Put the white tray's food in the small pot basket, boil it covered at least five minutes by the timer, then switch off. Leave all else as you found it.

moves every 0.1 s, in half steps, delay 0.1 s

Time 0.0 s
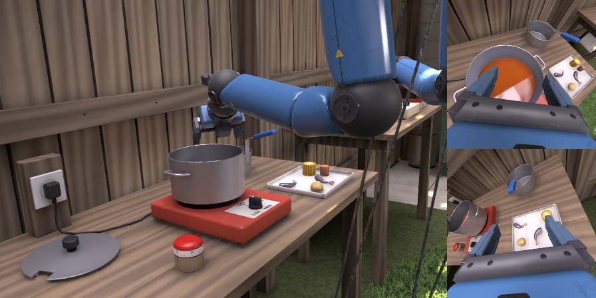C513 R584550557424557531555532577094e625521459 L492550499486559580598495520094e549520390

hold
L500486500
L500464500
L500454500
L500458500
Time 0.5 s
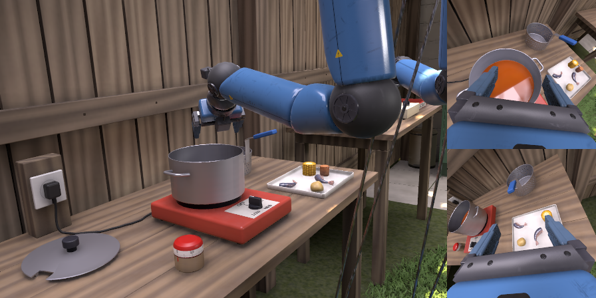C513 R584550557424557531555532577094e625521459 L492544499486559580598495521094e549520390

L500470500
hold
hold
hold
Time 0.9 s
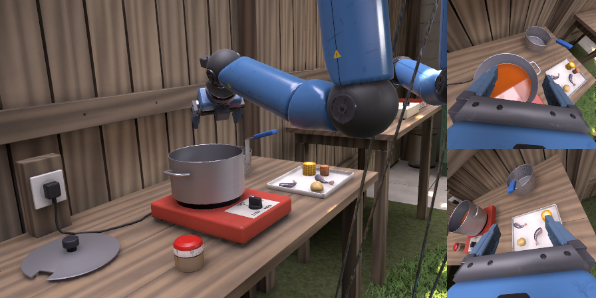C513 R584550557424557531555532577094e625521459 L492540499486559580598495520094e548520391

B502498498
B507492492
B514485485
B521477478
B527471472
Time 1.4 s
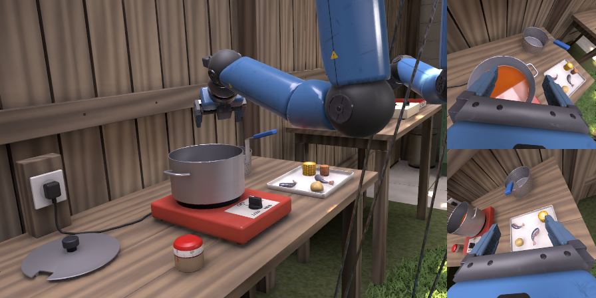C513 R588549560425557533557532576094e627521462 L494540505488558580598495518094e549520396

B531465467
L503500507 B534462463
B536459460
B536459459
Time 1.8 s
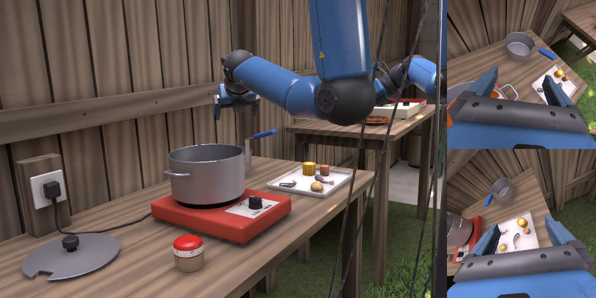C513 R607550581428557540564532570094e636521478 L508541535496559581600495508094e551520420

B536459460
B534462462
B531465465
B527469470
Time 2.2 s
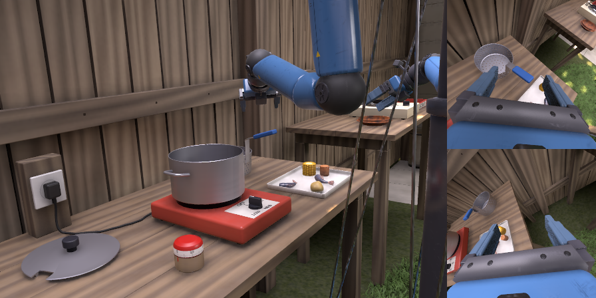C513 R633550601434557548572532561094e649521496 L529540568506559580600495496094e557520449

B522475476
B516483482
B509490489
hold
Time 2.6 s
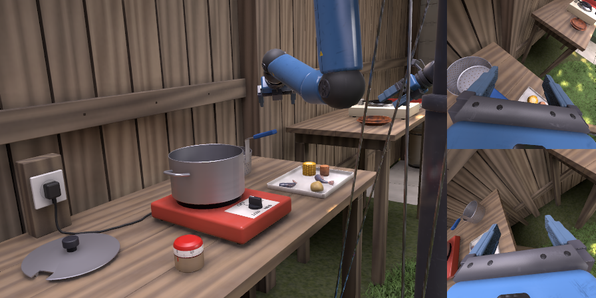C513 R652551613438557554577533555094e659521507 L546541589513559580599495488094e564520468

hold
hold
hold
hold
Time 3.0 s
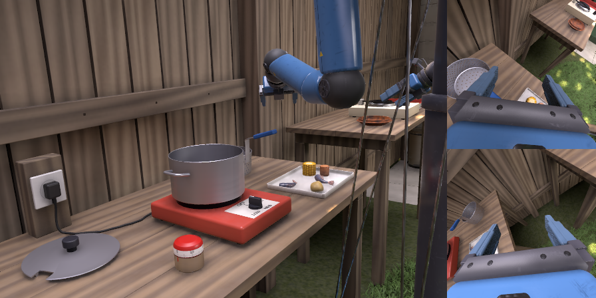C513 R651550612438557554577532555094e659521507 L545540588513559580599495488094e564520467

hold
hold
hold
hold
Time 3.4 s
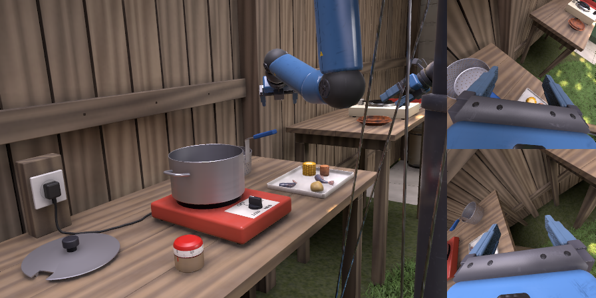C513 R652550613438557554577532555094e659521507 L546540589513559580599495488094e564520467

L503502494498508502500
L507508491495518505497
L510512489491526507500
L512514486489530508495
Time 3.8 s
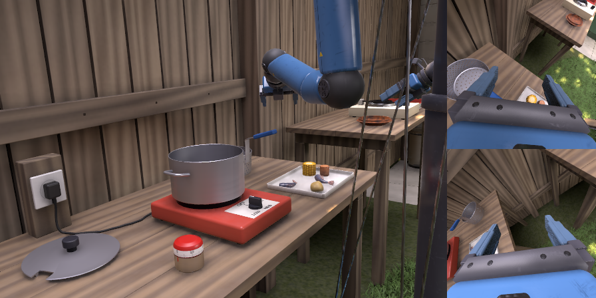C513 R652550613438557554577532555094e659521507 L546541588517561578598497481094e564520468

L512516484489532508500
L513516482489534508500
L513514482489534508500
L511516481489534508496
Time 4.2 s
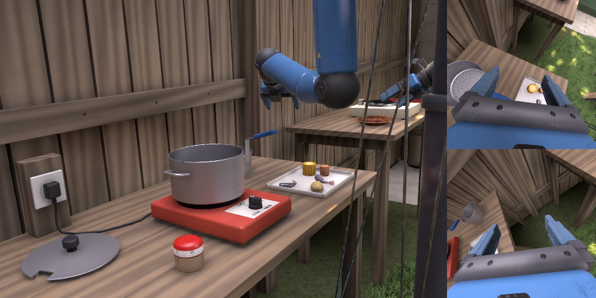C513 R652550613438557554577532555094e659521507 L549545584530568566591501458089e563521473

L512516484489534508500
L512516484488534510500
L511516481488534510500
L511516481488532510496
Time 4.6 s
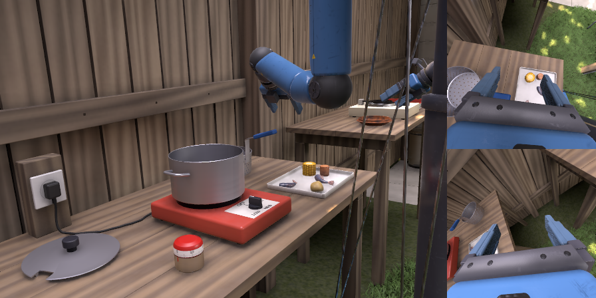C513 R652550613438557554577532555094e659521507 L552549580541577549574502433085e560522481

L509514481490534511500
L509514481490534511500
L509514481492534511500
L509516481492534511495
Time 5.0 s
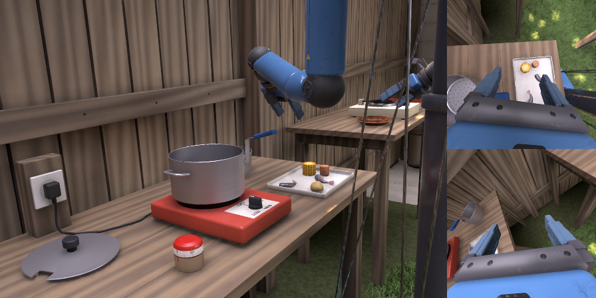C513 R652550613438557554577532555094e659521507 L554552576545583534557502418081e558522485

L508516483494534513500
L507514483496534514500
L507514481496534514500
L507514481496532514496
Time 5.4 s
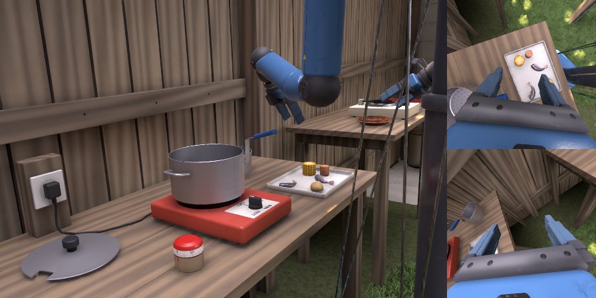C513 R652550613438557554577532555094e659521507 L556555572543588518534503406076e557521488

L507514483498534514500
L506514485498534514500
L506516485498534514500
L504514484500532514496
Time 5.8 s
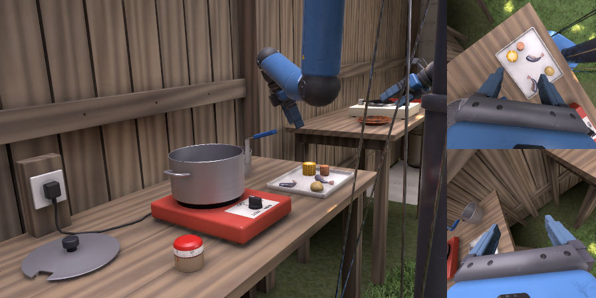C513 R652550613438557554577532555094e659521507 L557559568537593506508503400072e557521490

L504514484502532514500
L506514485502534512500
L506514485504534513500
L504514484504534515496
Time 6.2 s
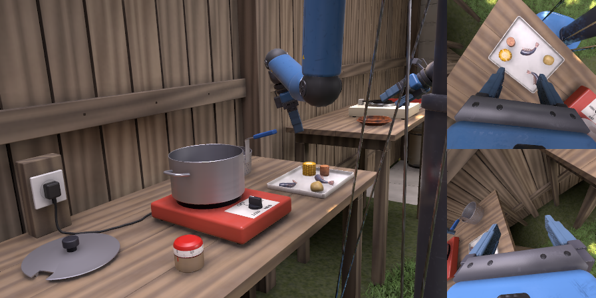C513 R652550613438557554577532555094e659521507 L559562565526597498478503402068e558521488

L504514486504534513500
L504512486506534513500
L506512487506534513500
L506514489507532511496
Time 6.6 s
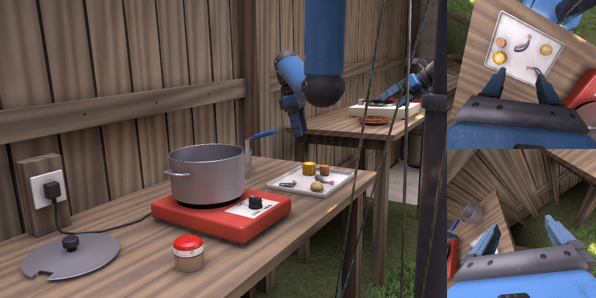C513 R652550613438557554577532555094e659521507 L559565562516599496456504410064e558522486

L506514489509532509500
L506514487511534510500
L506512489511534510500
L506514489511534510496
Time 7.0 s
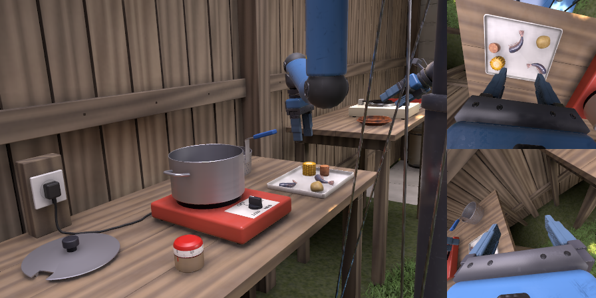C513 R652550613438557554577532555094e659521507 L561568559507600500434505425060e559522480

L506514489511534510500
L508512489511534508500
L507512491511532508500
L507514491513532506496
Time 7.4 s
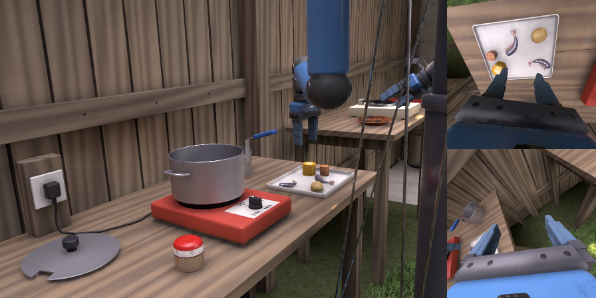C513 R652550613438557554577532555094e659521507 L562571557501600507417505445056e558521473

L507514491513534506500
L507512491513534506500
L509510491514534504500
L510512489514532504496
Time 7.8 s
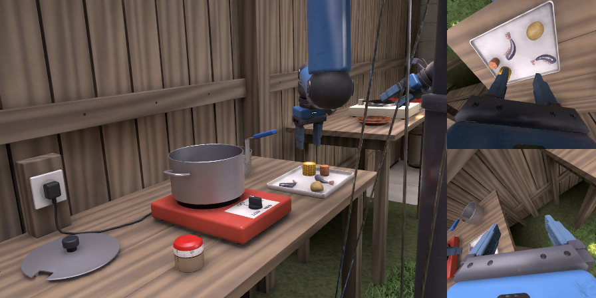C513 R652550613438557554577532555094e659521507 L564574555499599517405504469052e557520465

L510514489514532504500
L509512491514534504500
L507510491514532504500
L507510491512528504497
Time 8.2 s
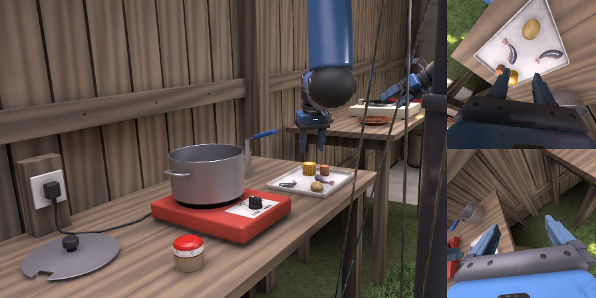C513 R652550613438557554577532555094e659521507 L566577553502596527400503495048e555518457

L507508493510520503500
L505504497508514503500
L502502498504508503500
hold
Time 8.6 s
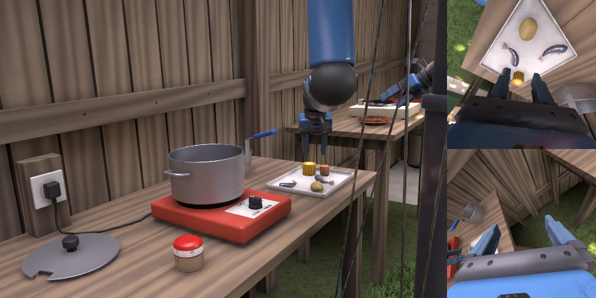C513 R652550613438557554577532555094e659521507 L567579551504594534401500512045e554516452

hold
hold
hold
L504508503498494500500
L511518506496486499497
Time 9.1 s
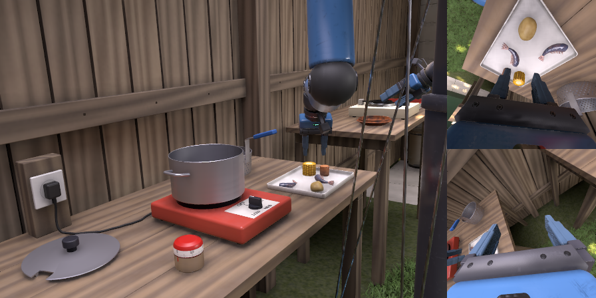C513 R652550613438557554577532555094e659521507 L567579551504594534401500512045e554516452

L517526508494478499500
L519530511492474499500
L518530513492474499500
L519528511492476499500
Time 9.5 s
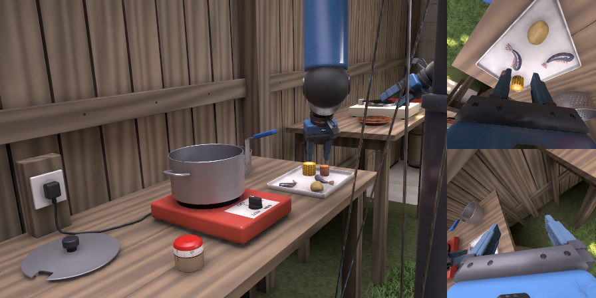C513 R652550613438557554577532555094e659521507 L571585553499596529400500495042e553518458

L515522506494480499500
L510514503496486499500
L504506503498494500497
L500502500500500500497
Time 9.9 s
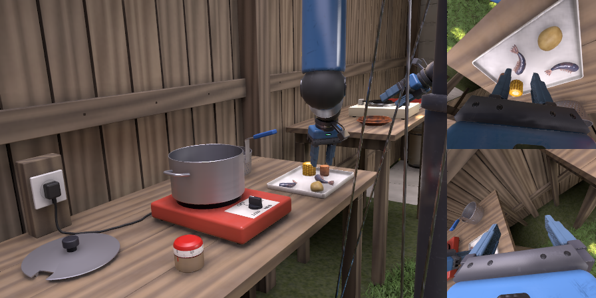C513 R652550613438557554577532555094e659521507 L574590555495597525402500482042e553520465

L500500500500500500497
hold
hold
hold
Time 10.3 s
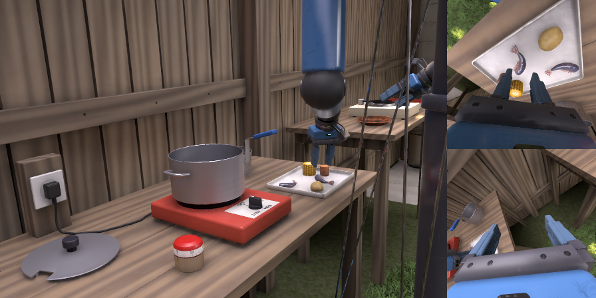C513 R652550613438557554577532555094e659521507 L574590555495597525402500481039e553520465

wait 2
L499520506
L498540512
L496546512
L498542512500500500497
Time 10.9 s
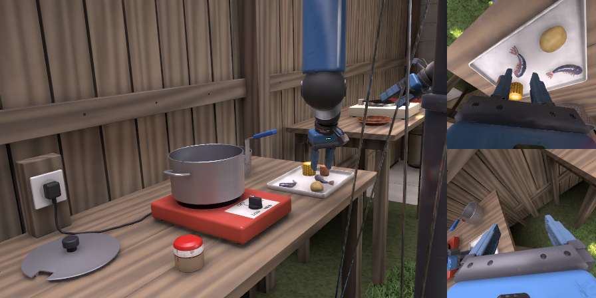C513 R652550613438557554577532555094e659521507 L574594556495597525402500482039e554520467

L499538510
L499532510
L497518504
hold
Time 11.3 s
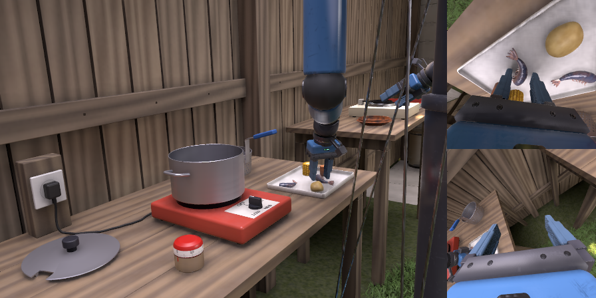C513 R652550613438557554577532555094e659521507 L573603559495597525402500482039e555521471

L500500500502500500497
hold
L500500500500500500497
hold
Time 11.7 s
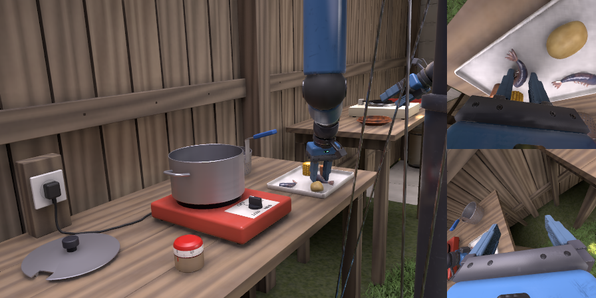C513 R652550613438557554577532555094e659521507 L573604559495596526402500482033e555521471

L500498500500500500497
hold
L500500498500500500497
hold
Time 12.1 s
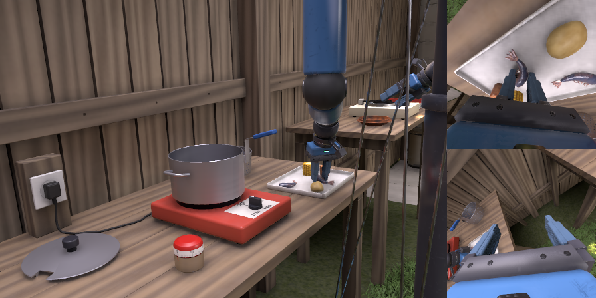C513 R652550613438557554577532555094e659521507 L573603559495597526402500482025e555521471

L500500500500500500497
hold
hold
L500500500
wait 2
L500474500
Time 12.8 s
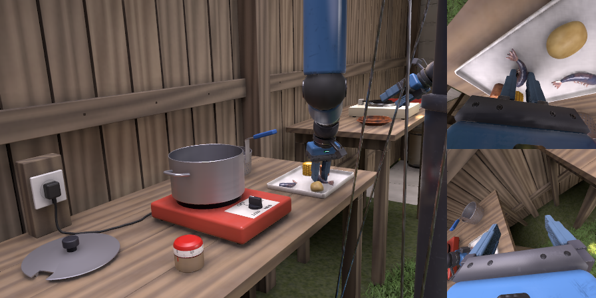C513 R652550613438557554577532555094e659521507 L573603559495596526402500481024e555521471

L498446502
L493424509500496498500
L485414520500492498500
L471420544503486496500
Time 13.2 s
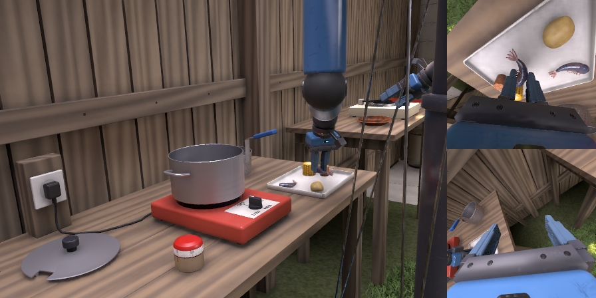C513 R652550613438557554577532555094e659521507 L572591560496596526402501479024e555520469

L456432564505478495500
L447444573507474493500
L444452579507474493500
L444456579507472493500
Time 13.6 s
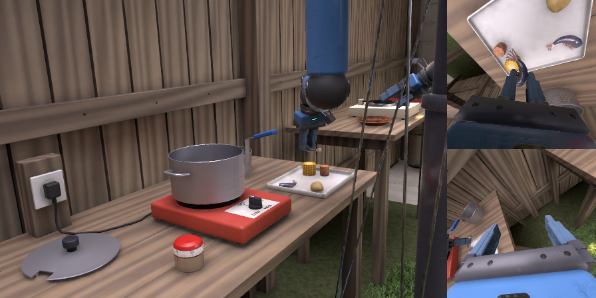C513 R652550613438557554577532555094e659521507 L562576574496596529407507464024e558522479

L442458581507472491500
L440462578507472493500
L438464578507470493500
L435468576505468493500
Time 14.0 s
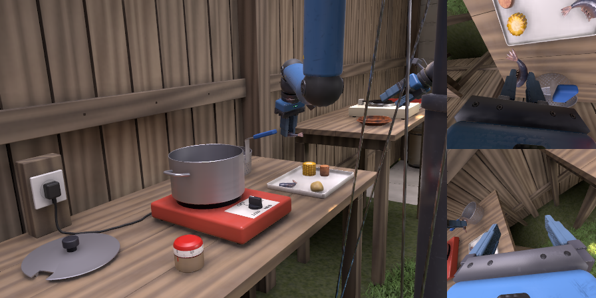C513 R652550613438557554577532555094e659521507 L551568590495594533416514448024e558521491

L429472571503468494500
L423480560501466496500
L419488547497464495500
L418502525492466497500
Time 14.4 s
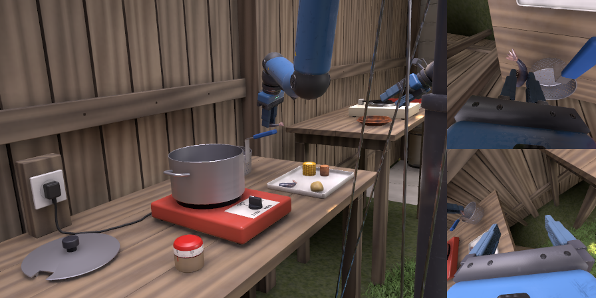C513 R652550613438557554577532555094e659521507 L535563605492594533432519429024e554518508

L419516501488468498500
L423530477482470501500
L424540463477472503500
L433548462480474501500
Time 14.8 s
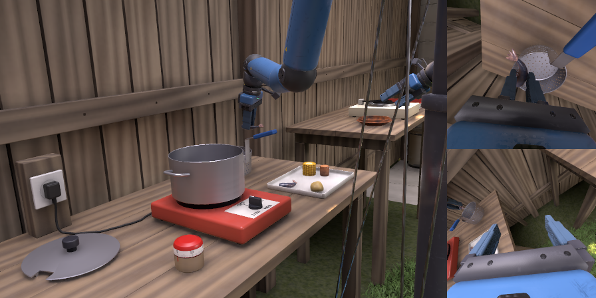C513 R652550613438557554577532555094e659521507 L517566606486597521453512413024e548514518

L444550468484478500500
L467546479490488501500
L489540492
L500522498
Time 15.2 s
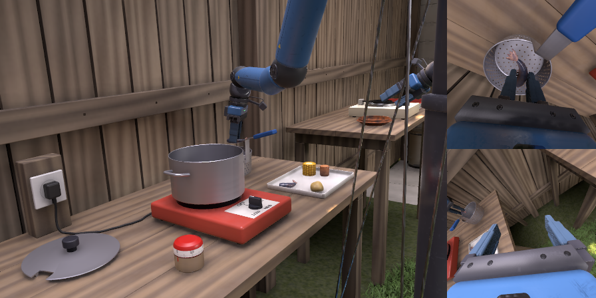C513 R652550613438557554577532555094e659521507 L505577600484599506467501406024e543511522

L502506498
hold
hold
hold
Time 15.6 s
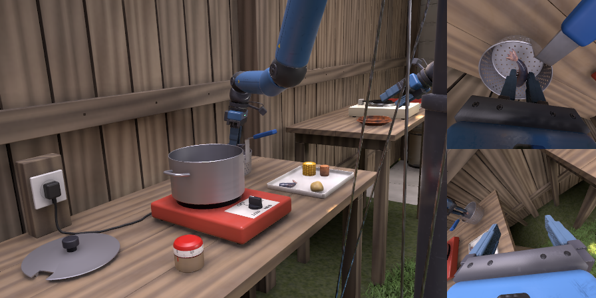C513 R652550613438557554577532555094e659521507 L505580599484599506467500406024e543511522

L497520504500498500500
L495544505
L495554503500498502500
L496556501
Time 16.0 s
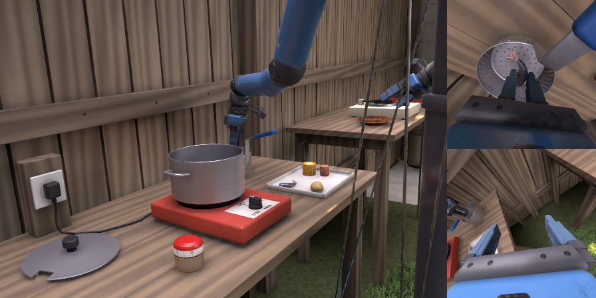C513 R652550613438557554577532555094e659521507 L504585600484599506468500405024e542510524

L498558500
L500556500
L500548500
L500536502500500500510
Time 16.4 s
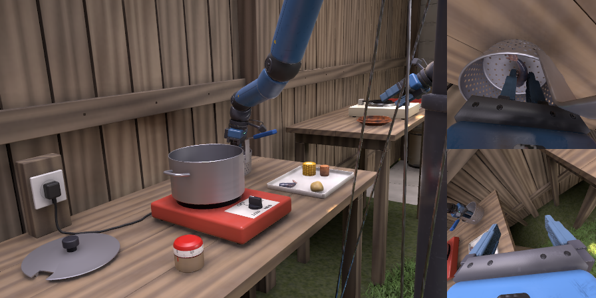C513 R652550613438557554577532555094e659521507 L504599600483598505468500405024e540506531

L500520500
hold
hold
hold
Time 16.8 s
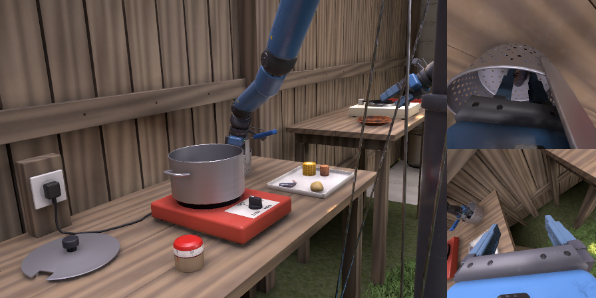C513 R652550613438557554577532555094e659521507 L504603600483598505469500405034e539504533

hold
hold
hold
hold
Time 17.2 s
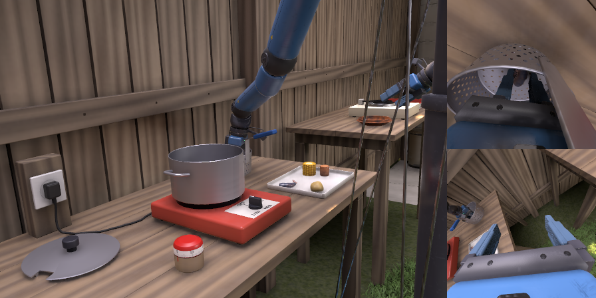C513 R652550613438557554577532555094e659521507 L504603600483598505469500405034e539504533

L500472500
L500442500
L500418500
L502400498
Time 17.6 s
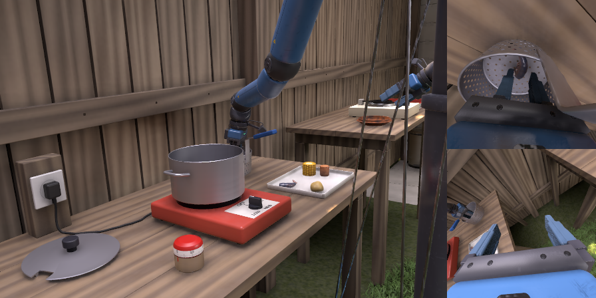C513 R652550613438557554577532555094e659521507 L504595600483598505468500405034e541507529

L507392495502502500500
L512392488502504500503
L524400475504510501500
L538408463508516501506
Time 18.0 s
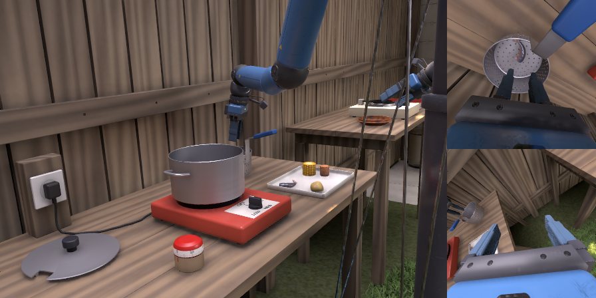C513 R652550613438557554577532555094e659521507 L506571598483598508466502406035e544512520

L552420449512522502500
L559432440514526502503
L566446433514528502500
L571460429514530502504
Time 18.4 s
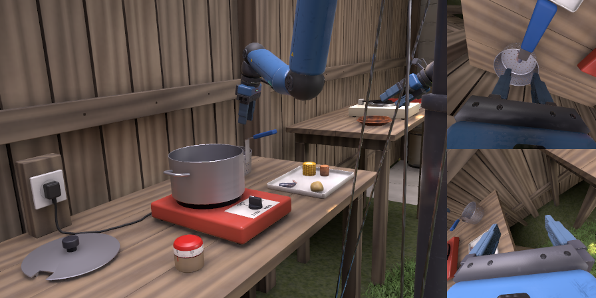C513 R652550613438557554577532555094e659521507 L517555587484597520450510414043e551519504

L573478428512532502500
L576494424510534503503
L576512424506536503500
L571530425501534504503
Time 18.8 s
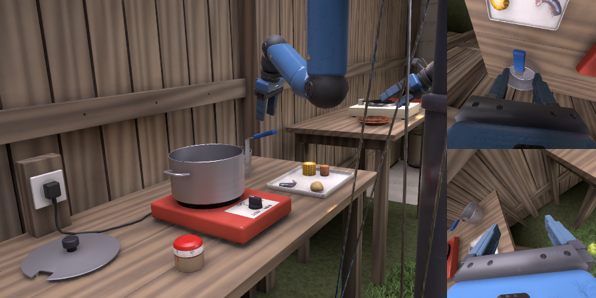C513 R652550613438557554577532555094e659521507 L534551570488594532430515430050e559522481

L569546429499532506500
L565558430497532506503
L558566436495530505500
L555572439493528505500
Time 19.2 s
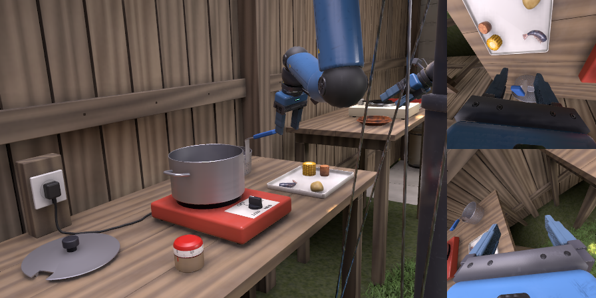C513 R652550613438557554577532555094e659521507 L548562555492594534415511449056e562518459

L555576441493528505500
L553576441493528507504
L548572444493526507500
L544564450493522505500
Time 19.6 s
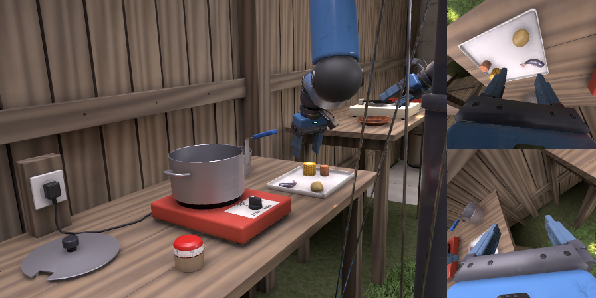C513 R652550613438557554577532555094e659521507 L560579542493595530405503468060e555514446

L534550460493518503500
L524534473496512501500
L514518486498506500500
hold
